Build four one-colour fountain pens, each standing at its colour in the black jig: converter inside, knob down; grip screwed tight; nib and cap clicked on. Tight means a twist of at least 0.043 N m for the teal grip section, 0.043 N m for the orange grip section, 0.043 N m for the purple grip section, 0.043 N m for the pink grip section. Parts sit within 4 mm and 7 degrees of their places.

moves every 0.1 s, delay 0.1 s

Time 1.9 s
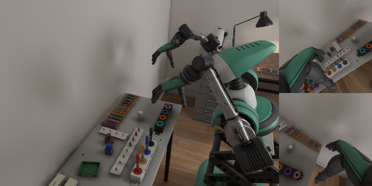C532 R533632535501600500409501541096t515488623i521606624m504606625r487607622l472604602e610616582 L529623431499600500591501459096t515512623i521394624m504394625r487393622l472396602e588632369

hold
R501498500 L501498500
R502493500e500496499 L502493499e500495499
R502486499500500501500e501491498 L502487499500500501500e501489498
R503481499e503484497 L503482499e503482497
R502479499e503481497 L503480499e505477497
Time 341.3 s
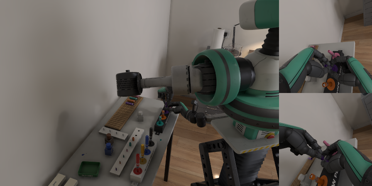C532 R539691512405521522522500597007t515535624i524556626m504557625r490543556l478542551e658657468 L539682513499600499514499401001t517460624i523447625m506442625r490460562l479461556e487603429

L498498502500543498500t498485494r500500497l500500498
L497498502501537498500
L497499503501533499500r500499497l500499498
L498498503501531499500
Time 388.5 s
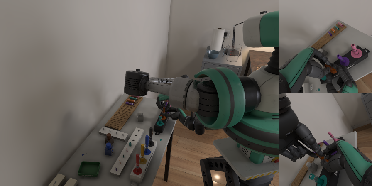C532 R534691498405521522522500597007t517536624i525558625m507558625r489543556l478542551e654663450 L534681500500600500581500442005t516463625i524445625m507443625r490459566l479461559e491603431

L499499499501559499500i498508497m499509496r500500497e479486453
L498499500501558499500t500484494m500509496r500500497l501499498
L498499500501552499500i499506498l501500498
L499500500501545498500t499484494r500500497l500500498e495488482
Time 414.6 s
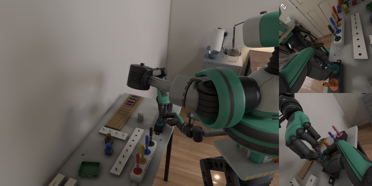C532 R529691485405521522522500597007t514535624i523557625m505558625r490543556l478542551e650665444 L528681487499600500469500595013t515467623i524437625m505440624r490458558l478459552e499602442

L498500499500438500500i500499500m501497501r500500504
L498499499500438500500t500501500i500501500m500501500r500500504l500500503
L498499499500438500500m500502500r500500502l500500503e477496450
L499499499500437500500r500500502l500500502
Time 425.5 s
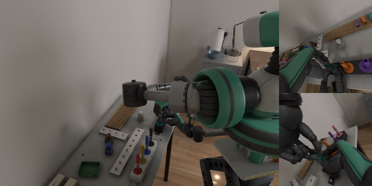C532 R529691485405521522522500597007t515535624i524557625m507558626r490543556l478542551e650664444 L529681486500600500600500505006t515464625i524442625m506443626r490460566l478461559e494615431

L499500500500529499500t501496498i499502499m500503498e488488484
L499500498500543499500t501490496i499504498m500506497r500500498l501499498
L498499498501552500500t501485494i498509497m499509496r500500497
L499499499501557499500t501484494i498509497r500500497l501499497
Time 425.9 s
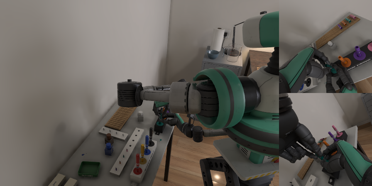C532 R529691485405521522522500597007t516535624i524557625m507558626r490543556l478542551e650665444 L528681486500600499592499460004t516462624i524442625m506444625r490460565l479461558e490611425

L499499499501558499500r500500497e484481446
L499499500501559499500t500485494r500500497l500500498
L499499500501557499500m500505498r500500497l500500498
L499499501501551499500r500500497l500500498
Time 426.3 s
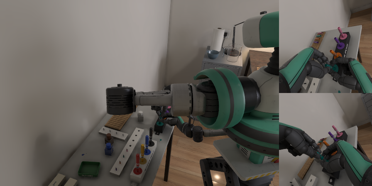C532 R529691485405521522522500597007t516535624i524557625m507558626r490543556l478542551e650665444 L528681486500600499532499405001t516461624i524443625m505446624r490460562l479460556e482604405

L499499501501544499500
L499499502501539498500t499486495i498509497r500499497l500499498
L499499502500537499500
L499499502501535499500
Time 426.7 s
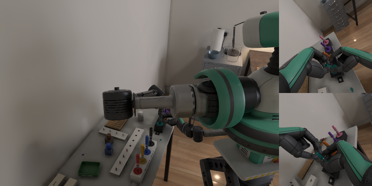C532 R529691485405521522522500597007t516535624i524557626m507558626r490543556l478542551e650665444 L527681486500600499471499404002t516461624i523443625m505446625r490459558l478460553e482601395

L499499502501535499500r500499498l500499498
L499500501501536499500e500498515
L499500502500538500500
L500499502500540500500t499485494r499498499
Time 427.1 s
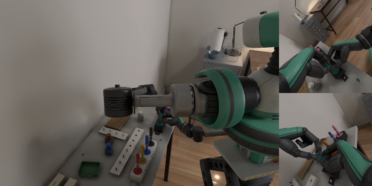C532 R529691485405521522522500597007t516535624i524557626m507558626r490543556l478542551e650665444 L527682486500600500429500430002t516461624i523443625m505446625r490458556l478458551e482601398

L501499502500546499500
L501499501500554499500
L502500502500558499500e511505549
L502500502500559500500
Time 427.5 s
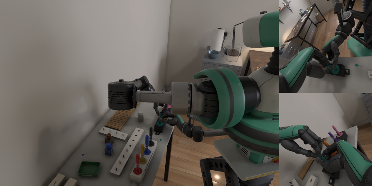C532 R529691485405521522523500597007t516535624i524557626m507558626r490543556l478542551e650665444 L527681487500600500400500490002t515461624i523443625m505446625r490457556l478458551e483603410

Rm498487494 L502499501500560500500
L502499501500560500500e522503548
L502499501499559500500
L502499500499559501500t498486494m501504498e524498540
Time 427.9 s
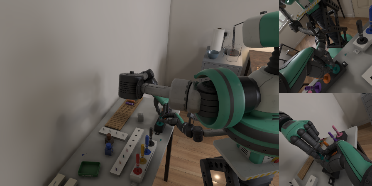C532 R529691485405521522523500597007t516535624i524558626m505558626r490543556l478542551e650665444 L527682487501600501426500567002t515461624i523442626m505446625r490457556l478458551e491605430

L503500499500553501500
L502499500500544501500
L501499499499528501500
hold
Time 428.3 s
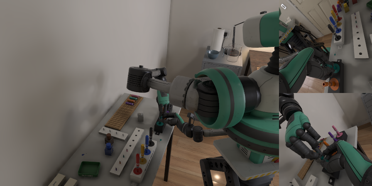C532 R529691485405521522522500597007t515535624i524557626m505558626r490543556l478542551e650665444 L528682487501600500485500599002t515460623i524442626m507445625r490457556l478458551e499604441

hold
Lt499488496
Lt499495498i499504498m500502499
Lt500501500i500499500m500499500
L500500500500497500500
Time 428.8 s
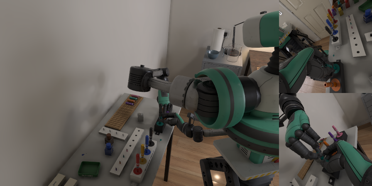C532 R529691485405521522522500597007t515535624i524557626m505558626r490543556l478542551e650665444 L528681487500600499489501599003t514461624i524442626m507445625r490457556l478458551e500604443

L500500500500485500500t500501500i500498500m500498500e497499497
Rt503527489m500486493 L499499500500471500500t500502500i500498500m500498500
L498499500500457501500t500504500i500497500m500496500
L498500499500447501500t500506501i499495500m500493500r500502504l500502504e481502472
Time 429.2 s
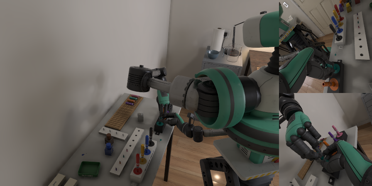C532 R529691485405521522522500597007t515535624i524557626m505558626r490543556l478542551e650665444 L528681487500600500469500595007t514463624i524439626m507443626r490457556l478458551e498604441

L498500499500443500500t500506501r500501503l500501503
L499499499500442500500i500499500r500502507l501502506
L499499499500441500500r500501504e479496453
L499499499500441500500r500500504l500500503
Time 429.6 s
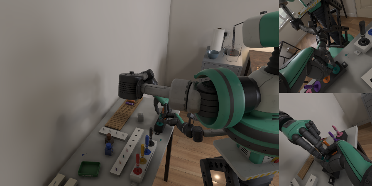C532 R529691485405521522522500598007t515535624i524557625m506557626r490543556l478542551e650665444 L528682487499600499411500546019t514469624i523434626m507436625r490458560l478460555e490605427

L499499498500441500500t501501500r500500502l500500502
L500500497500443500500r500500502
L500500498501450501500r500500502
L501500498501457501500r500500502l501500501
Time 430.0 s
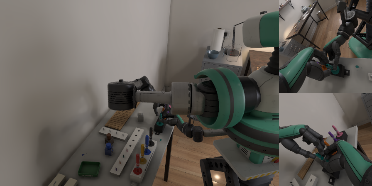C532 R529691485405521522522500598007t515535624i524557625m506557626r490543556l478542551e650665444 L527682487500600499406499465020t515470625i524435626m507436626r490459564l478461558e483602408

L501499499500460500500r500501501
L501499499500463500500r500501501
L501500499500465500500
L502500499500467500500
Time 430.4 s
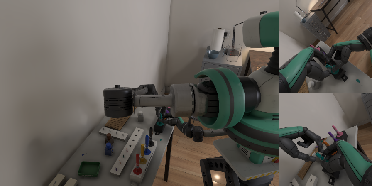C532 R529691485405521522522500598007t515535624i524557625m506557626r490543556l478542551e650665444 L527681486499600499441499419020t515471625i524435626m507436626r490460566l479461559e482601397

Rt503528488m500488494 L501500499500466500500
L501500500500463501500
L500500500500461501500
L501499501500456501500e500504521
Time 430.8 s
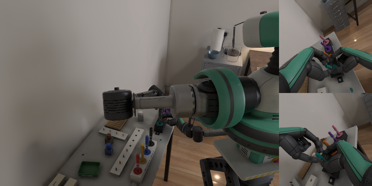C532 R529691485405521522522500597007t515535624i524557625m507557626r490543556l478542551e650665444 L528682486500600499486499401020t515471625i524435626m507436626r490460566l479461559e482602395

L501499501500449501500
L501499501500443501500
L501500501500441501500
L501500501499441502500e516516557
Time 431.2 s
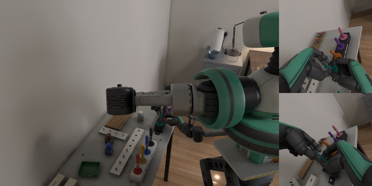C532 R529691485405521522522500597007t515535624i524556625m508557626r490543556l478542551e650665444 L528681486501600500552499415020t515471625i524435626m507436626r490460566l479461559e483605407

L501500501498441502500
L501500501498446501500
L502501500498455501500e518514532
L501500500499469501500
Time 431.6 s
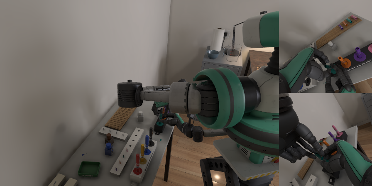C532 R529691485405521522522500597007t515535624i524556625m508557625r490543556l478542551e650665444 L528681486501600500598500479020t515471625i524436626m507436626r490460566l479461559e491612427

hold
L500499499499496500500
hold
L500500500
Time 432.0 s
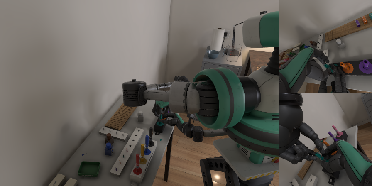C532 R529691485405521522522500597007t515535624i524556625m508557625r490543556l478542551e650665444 L529681486500600500600500507020t515471625i524435626m507436626r490460566l479461559e494614432

L500500500t500494500i500506500m500506500
L500500499500501500500
L500500498i500507500m500506500
L500500499500502500500t500495500i500507500m500506500
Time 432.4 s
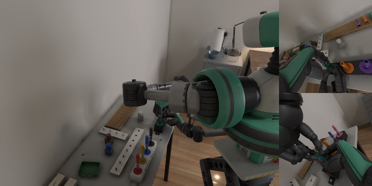C532 R529691485405521522522500597007t515535624i524556625m508557625r490543556l478542551e650665444 L529681486500600499600500507010t515466625i524440626m507440626r490460566l479461559e494614432

Lt500495500i500503500m500506500
Lt500495500i500501499m500501499
Rt504528487i497485493 L500500500500508500500t500495498i499505498m499503498
L500500499500521499500t501489495i498509497m499506496r500500498l500500498
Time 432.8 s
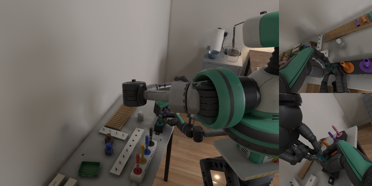C532 R529691485405521522522500597007t515535624i524556625m508557625r490543556l478542551e650665444 L529681486500600499600500504005t515463625i524443626m507443626r490460566l479461559e494614431

L499499499501535499500t501484493i497512496m499510495r500500497
L499499499501547499500l501500497e482483466
L499500499501555499500t501484494m500508497r500500497
L499500499501557499500r500500497l501499498
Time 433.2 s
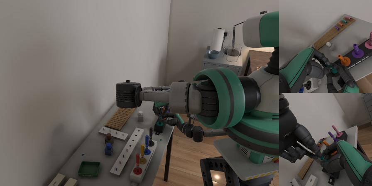C532 R529691485405521522522500597007t516535624i525556625m508557625r490543556l478542551e650665444 L528681486500600499588499452002t516462624i524445626m506445625r490460563l479461557e489610423

L499500499501558499500l500500498
L499499499501558499500r500500497l500500498
L500499500501554499500
L500500500501547499500r500499497l500499498
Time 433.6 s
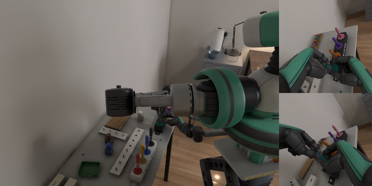C532 R529691485405521522522500598007t516535624i525556625m508557625r490543556l478542551e650664444 L528681485499600499525499403003t516462624i524445626m507445625r490460560l479460554e482604402

L499500500501542498500
L499500501500538498500
L499500501501535499500t500484494r500499498l500499498
L499500501501534499500e499494507
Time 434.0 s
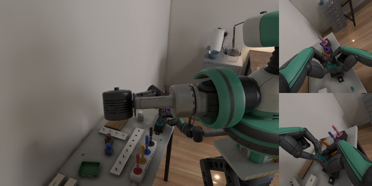C532 R529691485405521522522500597007t516535624i525556625m508557625r490543556l478542551e650664444 L527682486500600499468499405003t516462624i524445626m507445625r490459558l478459553e482601394

L499500501500534500500
L499499501500536500500m499507497r500498499
L500499501500538499500
L500499501500541499500
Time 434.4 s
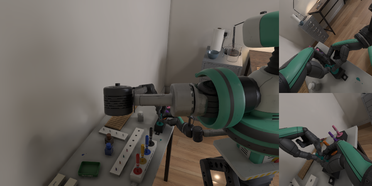C532 R529691485405521522522500597007t516535624i525557625m508557625r490543556l478542551e650665444 L527682486499600500427499432002t516462624i524445626m506445625r490458556l478459551e482600399

L501500501500548499500
L501500501500554499500
L502500502500558499500
L502500502500558500500t499484494e516505552
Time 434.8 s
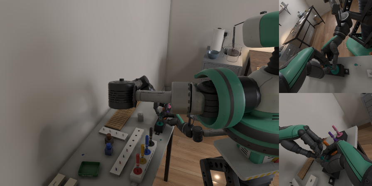C532 R529691485405521522522500597007t516535624i525557625m508557625r490543556l478542551e650665444 L527682486500600500400500494002t516462624i524445626m506445625r490457556l478459551e484602411

Rt504528488 L502500501500558500500
L501499500500558500500
L502500500499558500500e523501542
L502500500499556500500
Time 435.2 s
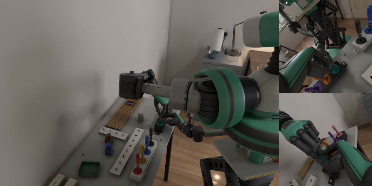C532 R529691485405521522522500597007t517535624i525557625m508557625r490543556l478542551e650664444 L528682487501600501427500569002t515462624i524445626m506445625r490457556l478459551e491605430

L502500500500548501500
L501500499500535501500
L501499499500519501500e506497509
hold
